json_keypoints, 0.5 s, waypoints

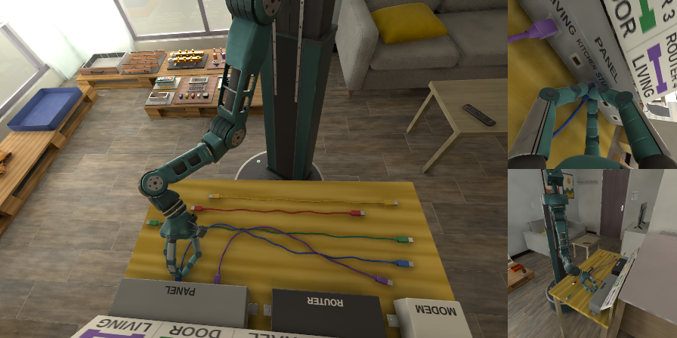R 624 77 46, 74 42 -53, 66 -62 43, 9, tips 0 -17 152, 3 2 150, -16 9 152. Base. Camera 574 367 684, -42 -39 -82, -57 82 -10
{"arm": {"points": [535.5, 27.1, 109.7, 614.6, 86.2, 40.1, 633.7, 68.2, 52.4], "thumb": [0.0, -16.8, 152.0], "index": [2.9, 1.7, 149.5], "middle": [-15.7, 9.1, 151.8]}, "base": [0.0, 0.0, 0.000]}

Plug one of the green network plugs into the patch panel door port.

{"arm": {"points": [481.7, 19.8, 151.4, 572.6, 49.1, 74.4, 590.1, 6.7, 95.6], "thumb": [0.0, -23.8, 151.9], "index": [19.9, 11.1, 152.2], "middle": [-20.2, 12.1, 152.4]}}
